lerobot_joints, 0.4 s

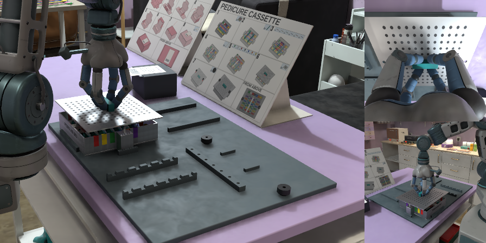R joints 56 -96 10 110 0 60 -6, 422 83 101, 0 0 -100, 70 71 0, 20, tips 0 -19 155, 20 0 156, 0 20 156, -20 0 156. Torso joints 552. Base. Camera -19 -1006 544, 48 79 -39, 86 -51 2
{"j1.pos": 56.3, "j2.pos": -95.6, "j3.pos": 10.3, "j4.pos": 109.8, "j5.pos": 0.0, "j6.pos": 59.8, "j7.pos": -6.0, "grip.pos": 12, "thumb_x.pos": 0.0, "thumb_y.pos": -19.4, "thumb_z.pos": 155.4, "index_x.pos": 19.5, "index_y.pos": 0.0, "index_z.pos": 156.2, "middle_x.pos": 0.0, "middle_y.pos": 19.5, "middle_z.pos": 156.4, "ring_x.pos": -19.6, "ring_y.pos": 0.0, "ring_z.pos": 156.0, "t1.pos": 552.2, "forward.pos": 0.0, "left.pos": 0.0, "turn_left.pos": 0.0}

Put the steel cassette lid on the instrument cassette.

{"j1.pos": 56.8, "j2.pos": -96.0, "j3.pos": 10.5, "j4.pos": 111.0, "j5.pos": -0.1, "j6.pos": 57.7, "j7.pos": -5.9, "grip.pos": 3, "thumb_x.pos": 0.0, "thumb_y.pos": 10.1, "thumb_z.pos": 135.0, "index_x.pos": -26.1, "index_y.pos": 0.0, "index_z.pos": 117.3, "middle_x.pos": 0.0, "middle_y.pos": -26.2, "middle_z.pos": 117.3, "ring_x.pos": 25.1, "ring_y.pos": 0.0, "ring_z.pos": 118.1, "t1.pos": 552.2, "forward.pos": 0.1, "left.pos": 0.0, "turn_left.pos": 0.0}
